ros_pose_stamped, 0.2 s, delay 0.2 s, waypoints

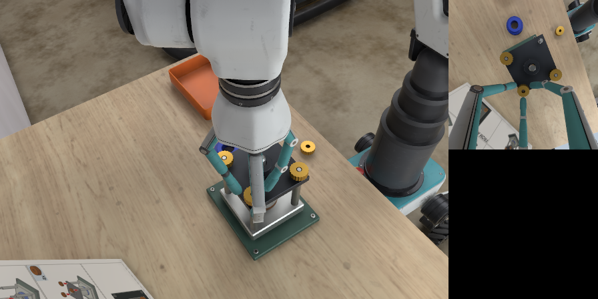R 604 135 130, 0 0 -100, -56 83 0, 35, tips 0 -24 200, 20 12 199, -21 12 200. Camera 750 373 594, -26 -56 -79, -86 51 -8
pose: {position: {x: 0.6039, y: 0.1352, z: 0.1303}, orientation: {x: 0.292, y: -0.956, z: 0.000, w: 0.000}}
gripper: {position: 0.0350}
thumb: {thumb_x: 0.0000, thumb_y: -0.0240, thumb_z: 0.1996}
index: {index_x: 0.0204, index_y: 0.0118, index_z: 0.1991}
middle: {middle_x: -0.0209, middle_y: 0.0120, middle_z: 0.1996}

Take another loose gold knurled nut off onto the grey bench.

pose: {position: {x: 0.6031, y: 0.1352, z: 0.1296}, orientation: {x: 0.329, y: -0.944, z: -0.001, w: 0.001}}
gripper: {position: 0.0252}
thumb: {thumb_x: 0.0000, thumb_y: -0.0190, thumb_z: 0.1996}
index: {index_x: 0.0164, index_y: 0.0098, index_z: 0.1991}
middle: {middle_x: -0.0169, middle_y: 0.0090, middle_z: 0.1996}
